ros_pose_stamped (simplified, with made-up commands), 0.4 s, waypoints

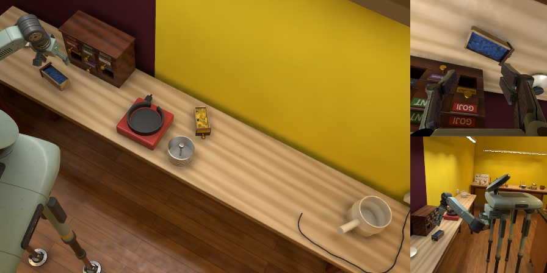R 674 58 143, 31 -2 -95, 5 100 0, 78. Base. Camera -261 -571 1377, 51 -1 -86, 19 -97 12
pose: {position: {x: 0.6737, y: 0.0576, z: 0.1430}, orientation: {x: 0.024, y: 0.987, z: -0.005, w: 0.157}}
gripper: {position: 0.0777}
base: {forward: 0.0000, left: 0.0000, turn_left: 0.000}

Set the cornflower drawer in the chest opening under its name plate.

pose: {position: {x: 0.6700, y: 0.0751, z: 0.1161}, orientation: {x: -0.185, y: 0.982, z: 0.002, w: 0.030}}
base: {forward: -0.0002, left: -0.0008, turn_left: 0.000}
